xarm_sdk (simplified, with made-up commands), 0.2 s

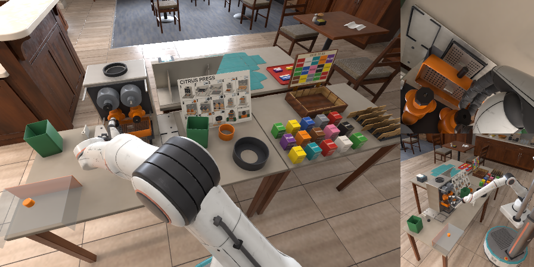R 444 742 229, 82 58 1, -3 7 -100, 28, tips 21 41 176, 34 92 178, 9 89 178, -15 61 79, -31 59 72. Base. Camera 15 187 826, 63 23 -74, 34 -94 0
arm.set_servo_cartesian([443.6, 742.0, 228.7, -89.4, 4.2, -54.8])
arm.set_gripper_position(176)
arm.move_thumb(21.3, 40.8, 176.1)
arm.move_index(34.4, 91.6, 178.2)
arm.move_middle(8.7, 89.0, 177.6)
arm.move_ring(-14.6, 60.8, 79.5)
arm.move_little(-31.2, 59.2, 72.3)
base.move(0.0, 0.0, 0.0)

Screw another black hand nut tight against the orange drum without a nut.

arm.set_servo_cartesian([444.5, 741.2, 228.6, -89.6, -2.1, -54.8])
arm.set_gripper_position(193)
arm.move_thumb(21.3, 38.8, 176.1)
arm.move_index(34.3, 92.7, 178.1)
arm.move_middle(8.7, 91.0, 177.6)
arm.move_ring(-15.0, 61.3, 79.1)
arm.move_little(-30.5, 59.1, 72.3)
base.move(0.0, -0.1, 0.0)
